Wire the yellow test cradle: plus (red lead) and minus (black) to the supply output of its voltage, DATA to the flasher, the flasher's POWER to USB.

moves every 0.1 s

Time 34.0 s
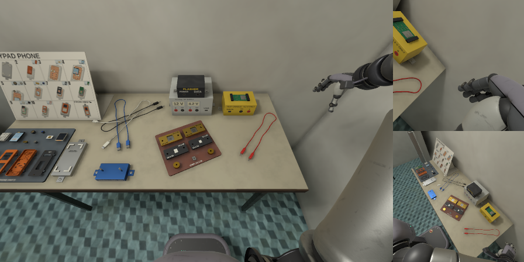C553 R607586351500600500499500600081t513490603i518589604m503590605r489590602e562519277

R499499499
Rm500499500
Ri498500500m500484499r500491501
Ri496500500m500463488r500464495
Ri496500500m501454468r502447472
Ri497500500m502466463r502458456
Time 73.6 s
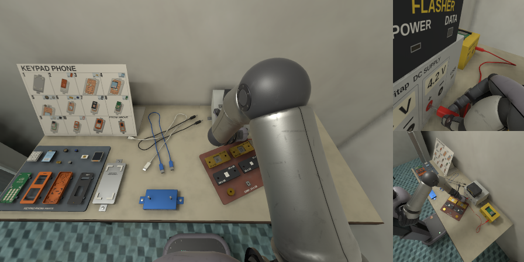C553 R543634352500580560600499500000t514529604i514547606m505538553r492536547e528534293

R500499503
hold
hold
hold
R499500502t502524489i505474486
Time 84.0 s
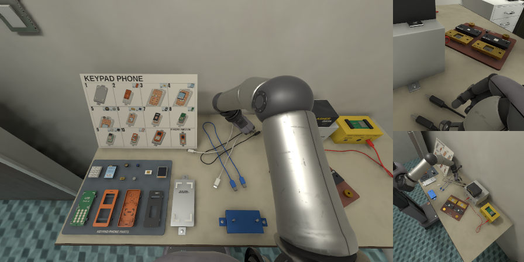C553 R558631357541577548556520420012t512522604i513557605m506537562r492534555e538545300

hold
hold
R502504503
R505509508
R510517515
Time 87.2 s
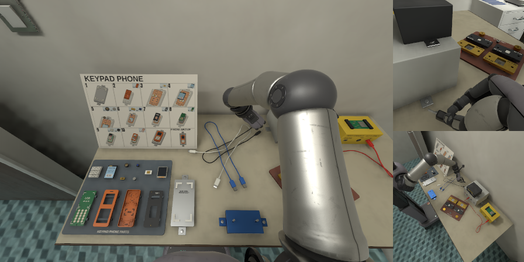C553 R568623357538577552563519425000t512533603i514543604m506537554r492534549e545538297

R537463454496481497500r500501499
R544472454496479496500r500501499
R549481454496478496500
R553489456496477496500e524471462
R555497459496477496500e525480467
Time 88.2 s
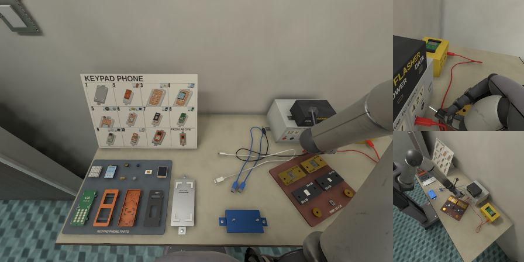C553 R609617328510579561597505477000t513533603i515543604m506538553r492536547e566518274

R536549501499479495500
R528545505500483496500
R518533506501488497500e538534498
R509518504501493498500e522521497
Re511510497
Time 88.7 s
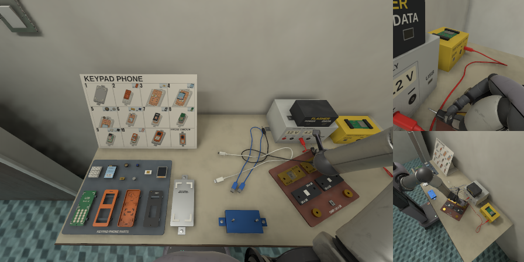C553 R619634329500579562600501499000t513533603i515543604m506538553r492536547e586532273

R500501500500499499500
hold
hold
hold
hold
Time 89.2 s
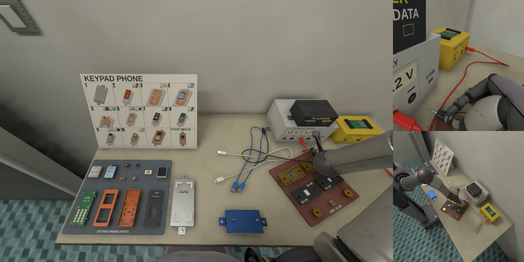C553 R620634329500579562600500500000t513533603i515543604m506538553r492536547e586533273

hold
hold
hold
hold
hold
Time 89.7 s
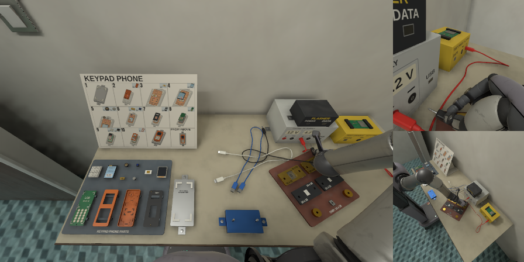C553 R620634329500579562600500500000t513533603i515543604m506538553r492536547e586533273

hold
hold
R500498503499500500500
R500497507497500500500
R501496513495501500500
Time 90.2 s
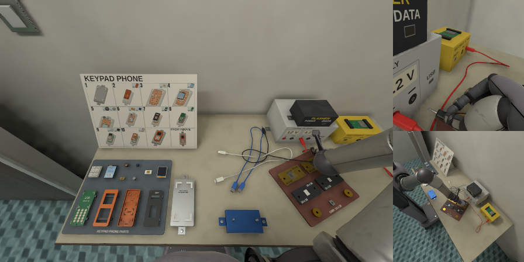C553 R620634330500579561600500500000t513533603i515543604m506538553r492536547e585533274

R501495516493501500500
R501496516493501500500
R500496513494500500500
R499497508
hold
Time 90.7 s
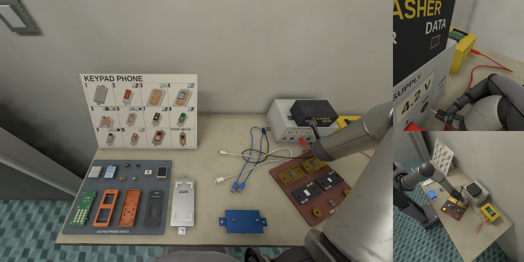C553 R621633335500584554600500499000t513533603i515543604m506538553r492536547e577532281

hold
hold
R500501500
R501502501
R501502502
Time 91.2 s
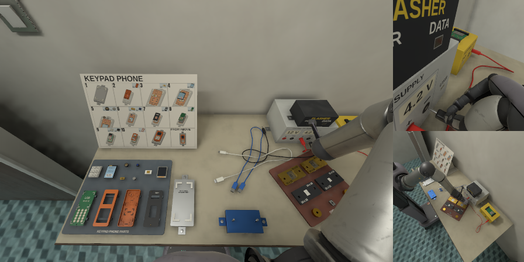C553 R621633336500585553600500499000t513533603i515543604m506538553r492536547e576532282

R500500503
R499499504
R499499504
hold
hold
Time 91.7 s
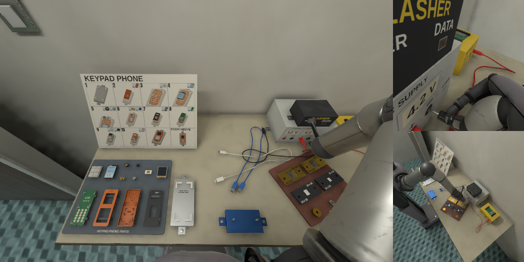C553 R621634337500585553600500499000t512533603i515543604m506538553r492536547e576533283

hold
hold
R499499496
R498499493
hold
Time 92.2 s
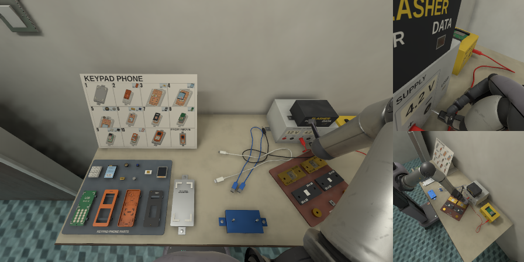C553 R621634336500584553600500499000t512533603i515543604m506538553r492536547e576533282

R499499495
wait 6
R500499499
hold
hold
hold
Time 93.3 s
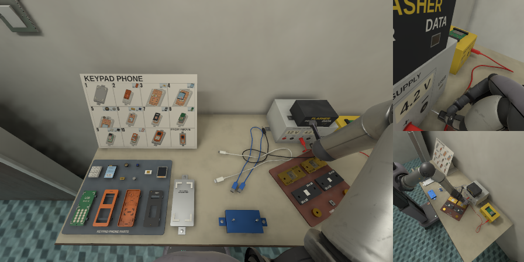C553 R621633335500585553600500499000t512533603i515543604m506538553r492536547e577532282

R498497502497504499500
R497496504494506499500
R496496505494506499500
Re482501511
hold
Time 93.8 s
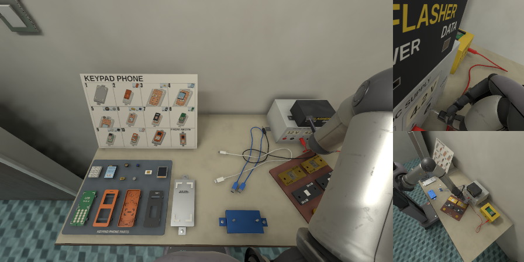C553 R621633336504587548600499493000t512533603i515543604m506538553r492536547e568533287

hold
hold
hold
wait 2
R499499500
hold
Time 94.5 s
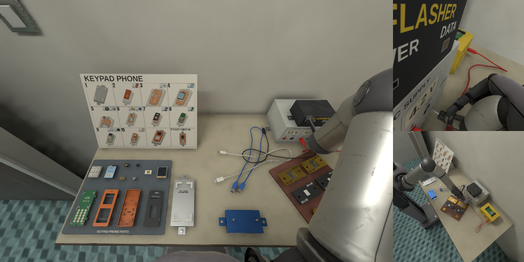C553 R620633336504587548600499493000t512533603i515543604m506538553r492536547e568533287

hold
R498499500
R498499501
R498499502
R498499503
R499499503
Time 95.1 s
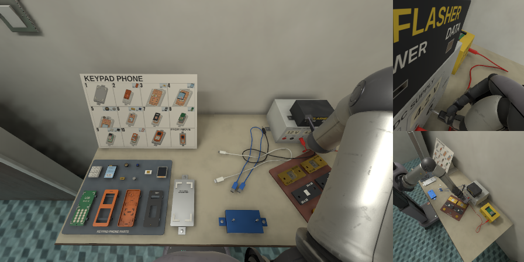C553 R620633337504587548600499493000t512533603i515543604m506538553r492536547e567533288

R499499503
hold
hold
R499499501
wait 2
R499499503
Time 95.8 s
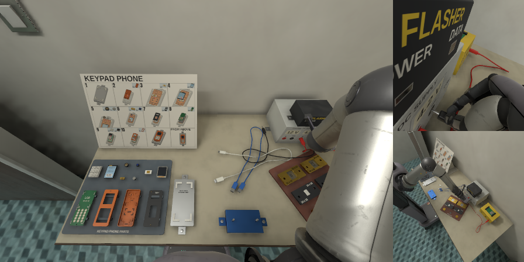C553 R620633338504587548600499493000t511533603i515543604m506538553r492536547e566533289

R498499504
R498498506
R498498506t503517492i502484492r500501500
Re493503505
R499499501t502499502i499504502m499499510r500498508
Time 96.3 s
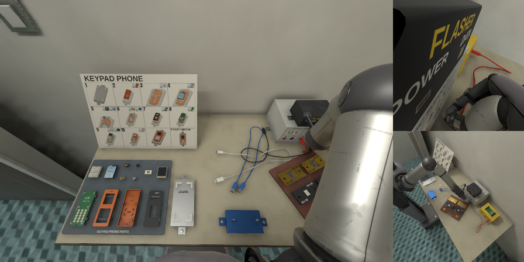C553 R620632340504587548600499493000t510536602i516540603m506538553r492536547e564534290

Rt502500502i498502502
hold
Rt502503499m500500502
R500498495501500500500t502505498i501496498
R502497484503500500500t501500499i500501499
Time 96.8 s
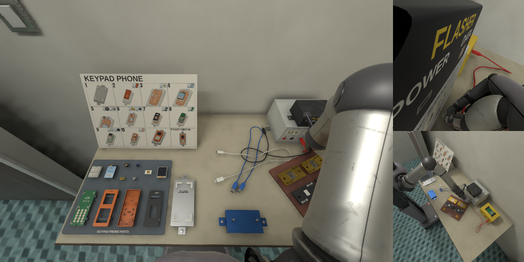C553 R620632340504587548600499493000t512534604i514543605m505536562r492534555e564534290

R503495473506501500500t501492500i499509500
R503495466508501500500t501488501i499513501
R502495467509501500500
R500496478i499506500
R499498489
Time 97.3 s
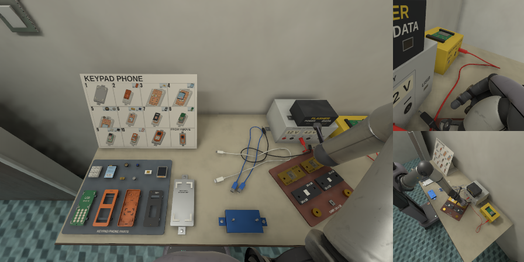C553 R621631329505582557600500492010t513523605i513556606m505536562r492534555e577529279

hold
hold
hold
R499503505499501500500
R500509511498502500500
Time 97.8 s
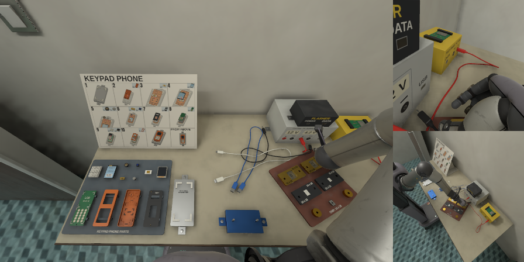C553 R621631328505582557600500492011t513522605i513557605m505536562r492534555e577529279

R500516519497503500500
R500521523496504501500e485523529
R499520520e488523525
R499517513498502500500e494519517
R499512506499501500500
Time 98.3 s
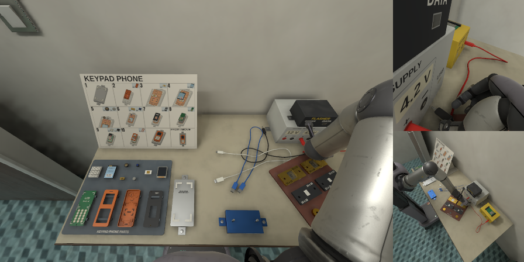C553 R621639336506585553599500488011t513522605i513557605m505536562r492534555e572537288

R500508502
R500504501
hold
hold
Rr500500501
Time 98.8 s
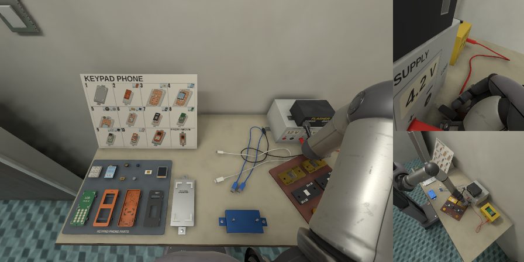C553 R622641337507585553599500487011t513522605i513556605m505536562r492534555e572539290

hold
hold
Rt500506499i500496500
Rt500506500
Ri500495500
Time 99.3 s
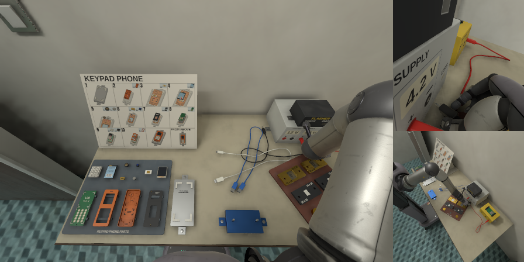C553 R622641337507585553599500487006t513527605i513554605m505536562r492534556e572539290

Rt500504500i501495500
Rt500505500i501495500
Rt500503500i501494500
Rt500509497i501491497m500500499r500500499
Rt502518493i503482493m500500497r500500497
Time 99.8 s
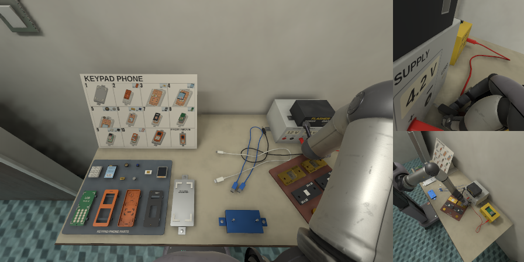C553 R622641337507585553599500487001t512530605i513549606m505536562r492534555e572539290

Rt502519493i503482493
Rm500500497
Rm500500497r500500498
Rr500500498
Rm500500497r500500498
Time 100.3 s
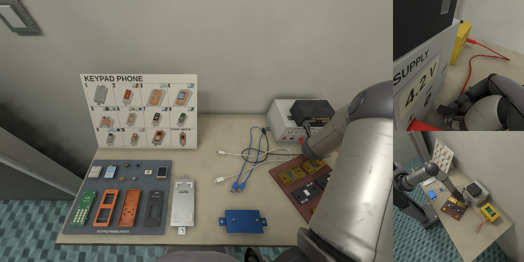C553 R622641337507585552599500487000t512531604i515549606m505537557r492534552e572539290

hold
Rm500500498r500500498
Rm500500498r500500498
Rt502513496i500486495m500500498r500500498
R499497499t502511496i500488495m500501498r500501498
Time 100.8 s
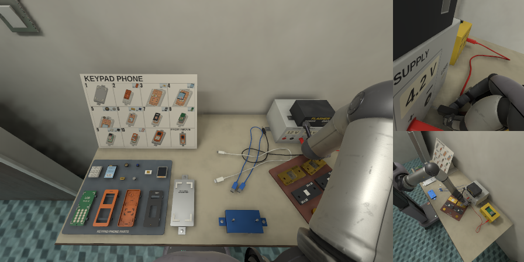C553 R622641337507585553599500487000t511531605i513549606m505537554r492534549e572539290

R499493498
R498489495504497499500
R497486493509494498500
R496488492512493499500i502488496r500501499
R495491493512493499500
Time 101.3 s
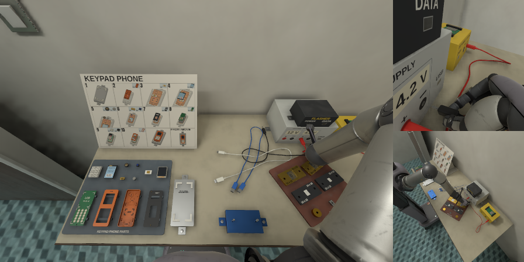C553 R621637335505580560600500493000t511531604i513549606m505538553r492536547e578536284

R495493495510494499500
R497494494509495499500e540507463
R498495494509495500500e563522435
R498495494508497501500e577545409
R494497497506497502500t502513496i502486495e562554418
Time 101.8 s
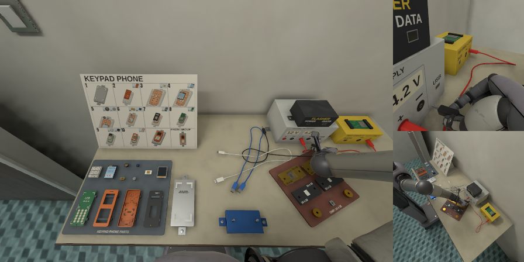C553 R620634333501571570600500499000t511531604i513549606m505538553r492536547e598541264

Rt503516495i503483494e535541448
R493500502i503484494
Rt503512496i502488496
hold
hold
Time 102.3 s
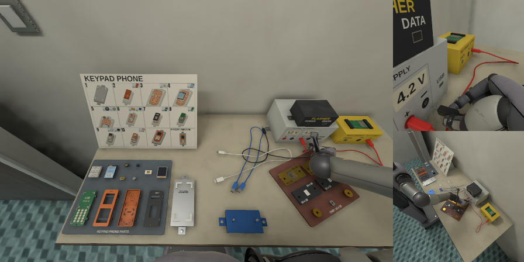C553 R619634333499570571600501501000t511531605i513549606m505538553r492536547e607552251

hold
R500500500501500503500e498495502
R501499501501499507500e497492501
R502499503502498512500e496488501
R503499504503497515500e496488500
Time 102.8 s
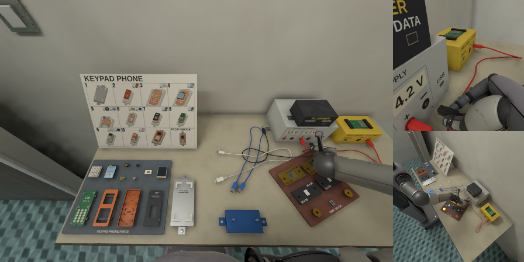C553 R619634334492568572599510502000t511531605i513549606m505538553r492536547e606550251

R504500503503497515500
R503500502503498512500
R502499502502499507500
hold
hold
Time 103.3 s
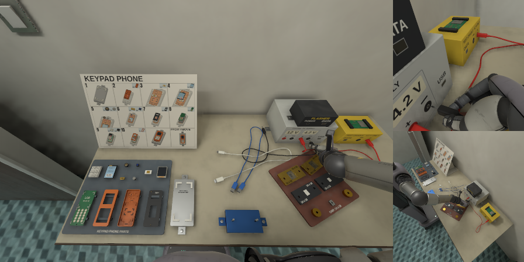C553 R620634335481564574597523505000t511531605i513549606m505538553r492536547e606548250

hold
R499499499501499500500e505509490
R499500499502499500500e508515484
Re508516484
R498500500
hold
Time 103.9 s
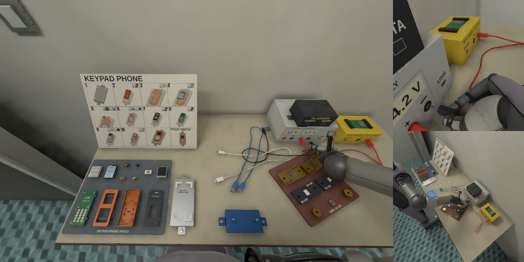C553 R620634335480563575597523506000t511531605i513549606m505538553r492536547e608552246

hold
hold
hold
R500499501
R499498502e499498503
R499498503e498497506
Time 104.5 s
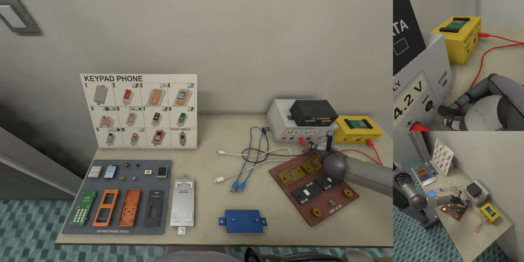C553 R620634335480563575597523506000t511531605i513549606m505538553r492536547e608552246

R499499504e498496507
R499499504e498497507
R499499504e498498507
R499499503e499499504
Re499499503
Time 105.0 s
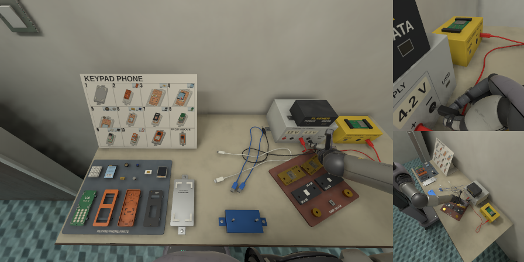C553 R620634337480563575597523506000t511531605i513549606m505538553r492536547e607551249

hold
Rt503514495i503485494
Rt503516494i503483493
Rt503518493i503481492
R499500502t505527487i505473486
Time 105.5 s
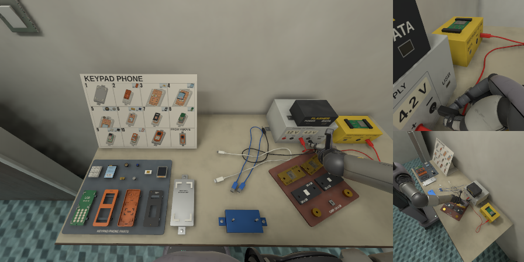C553 R620634337480563575597523506000t511531604i513549606m505538553r492536547e607550249

R499500504t504523490i504477489e499500504
R498500506t504519493i503481492e498499507
R498499507t505522491i504478490e497498509
R497499508t507525489i503474487e498499508
Rt507527487i502471484e499500505
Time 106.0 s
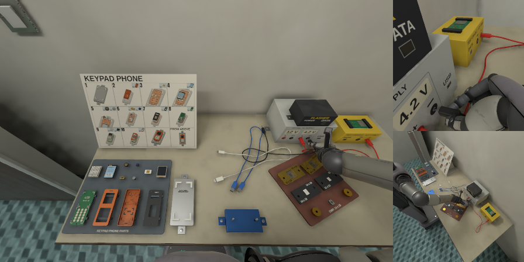C553 R619634339481563575597523506000t509532604i514549606m505538553r492536547e606550252

Rt509530484i505469481
Rt509533481i507467479
hold
Rt510533481i507467480
Rt508526488i505474487
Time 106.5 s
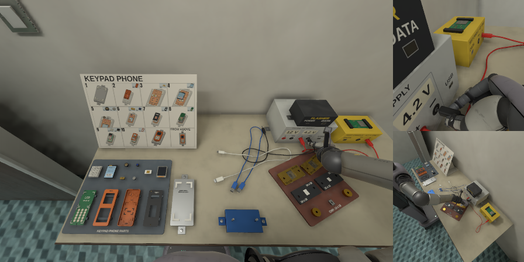C553 R619635339481563575597523505000t509532604i513549606m505538553r492536547e606550253

R498499502t503509497i502490497
Rt500499500i500501500
Rt500498500i500501500
Rt500497500i499502499
R499499497496500496500t501496500i500503499e493489511
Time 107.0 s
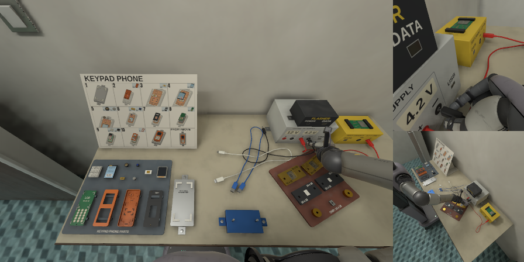C553 R619634339481563575597523506003t509529604i513552606m505538553r492536547e606550252

R499499493492501492500t502494500i499505499m500499504r500499504e485478522
R499498490489502488500t503496500i500503500r500498505e477471532
R499498490489502487500m500499506r500498506e473472535
R499498490489502486500t502499500i500499500r500499504e470475536
R499499490490501487500t501500500m500501503r500500503e470480535
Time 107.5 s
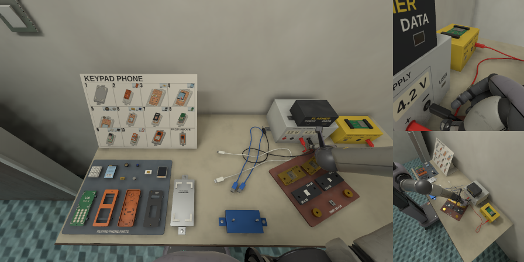C553 R620634335494575565600506502009t512524604i513555605m505536559r492534554e598540263

R499499493493500490500m500501503r500500502e477487525
R499499496m500500502
Rm500500502
hold
Rm500500501
hold
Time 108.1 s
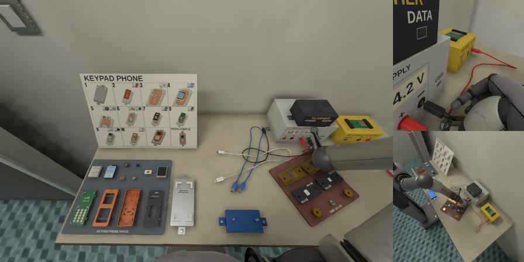C553 R620634333499579562600500502009t512524604i513555605m505536562r492534555e592536270

R498500499t500504500i500496500
R497500499
R497501499500501500500t500504500i500495500
Rt500504500i500495500
Rt500504500i500495500
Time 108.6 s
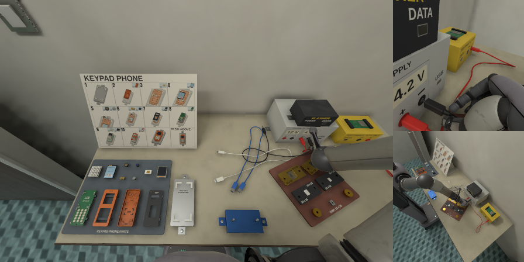C553 R620635333499579562600500501000t512530604i513549606m505536562r492534555e592537270

Rt500504500i500495500
R499498501t501504500i501495500
R499498503t501504500i501495499
R499498505t500505500i501494499
R498498507t501506500i501494498
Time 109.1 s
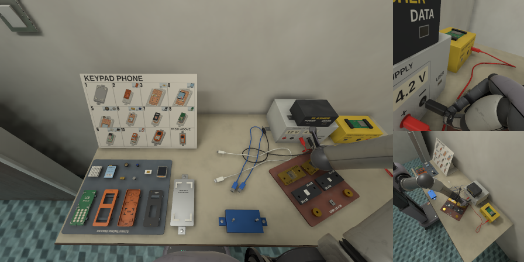C553 R620635334499579562600500501000t512533605i514544606m505536562r492534555e591536271

R498499508t501506500
R497499509t501507499
R497499510t502508498i501496499e492499511
R497499512t503515496i502488496m500500498r500500498e490499513
R496499513t504520493i504482493m500500497e489499513
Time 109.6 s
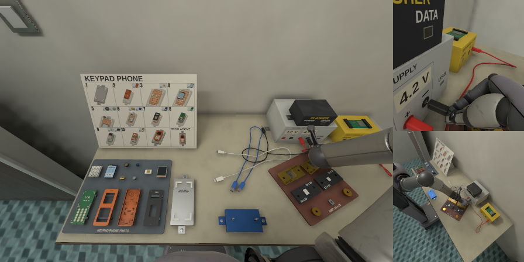C552 R619635336500579561600500500000t510536605i514546606m505537561r492534554e589537274

R496499515t505521492i504479491r500500497
R496498515m500500497
R496498515r500500498
Rm500500497r500500498
Rr500500498
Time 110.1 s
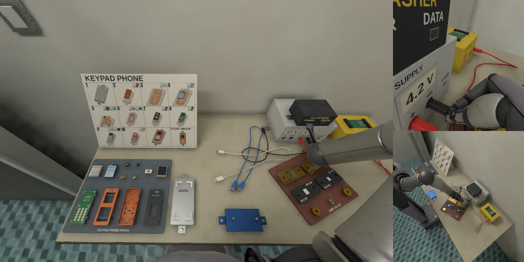C552 R619635337500579561600500500000t510536605i514545606m505537557r492534551e587536277

Rm500500497r500500498
Rr500500498
Rt504520493i504480492
R498500509t503512496i502487495m500500501r500500501
R498500506t503496499i500502499m500499504r500500504
R499500503t502486499i499512499m500500504r500500506
R499499501t503484499i499514499m500500505
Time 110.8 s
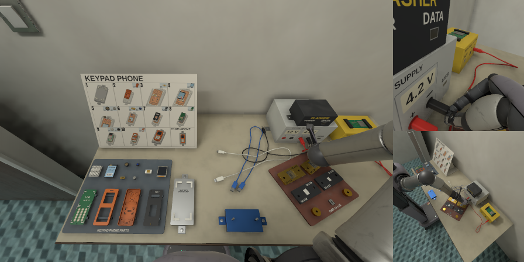C553 R619635337500579561600500500000t511532605i513547605m505536558r492534553e587536276

Rt502485499i499515499m500500502r500500503
R500498498t501494499i500511499m500500502
R499493495t500497500i500502500m500500502
R498486492t500497501i500498501
R496473484500502500500
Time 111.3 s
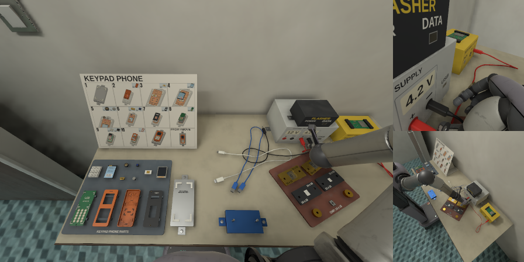C553 R619633335499579562600500501017t513519604i513561605m505537562r492534555e587534273

R494465477500506500500t500500501
R489467476500513500500t500501500e467466497
R484478481500519500500e457475514
R481489488500523500500e454485525
R479496493500524500500e456493527
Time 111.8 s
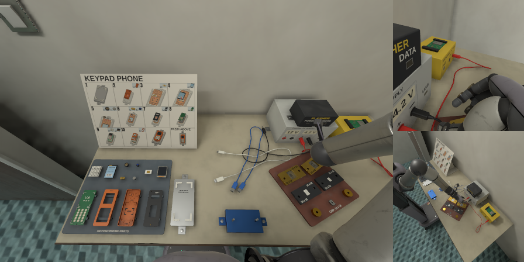C553 R615622327510578561598500483016t513520605i513559605m505537562r492534555e575523274

R479498495500525500500e461498525
R479499495500525500500e465501521
R479499494500525500500e472503517
R479500494499525500500e478504514
R479500495499525500500e485505511
